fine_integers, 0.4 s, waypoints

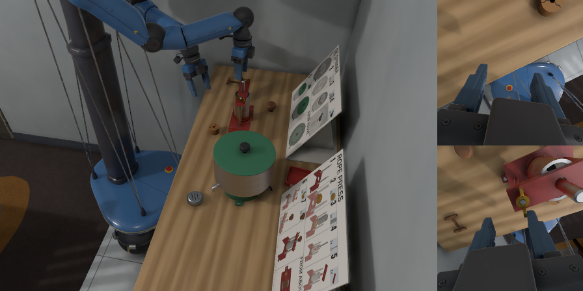R 481 189 225, 0 0 -100, 15 -99 0, 48. L 318 149 104, 33 -10 -94, -28 -96 0, 64. Base. Camera 1049 -928 1083, -36 60 -71, 86 51 0
48063,18882,22513,-31315,-2363,-51,4799,31839,14931,10437,30117,-4371,5311,6372,0,0,0

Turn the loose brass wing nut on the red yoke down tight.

49275,21632,22420,-31246,-3509,-15,4778,31896,14987,10405,30116,-4368,5280,6372,-9,13,5
